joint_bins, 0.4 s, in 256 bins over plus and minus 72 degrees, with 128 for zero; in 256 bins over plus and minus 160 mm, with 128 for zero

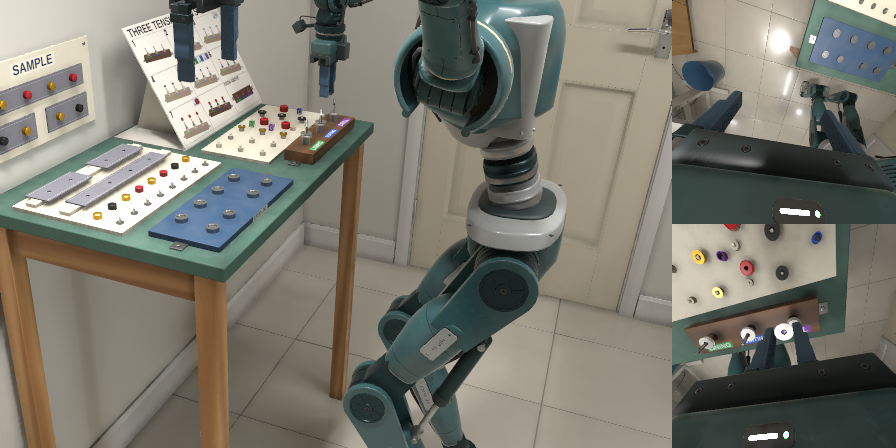R joints 115 57 -119 116 -81 78 -124, 407 -250 963, 0 0 -100, -3 -100 0, 25. L joints 10 130 1 94 130 -98 4, 333 464 1205, 0 0 -100, 0 -100 0, 110. Torso joints 386. Base. Camera -126 1332 1466, 26 -85 -45, -95 -32 5

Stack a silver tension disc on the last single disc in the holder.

128 133 127 132 125 128 128 49 128 128 128 128 128 128 128 255 128 128 128 128
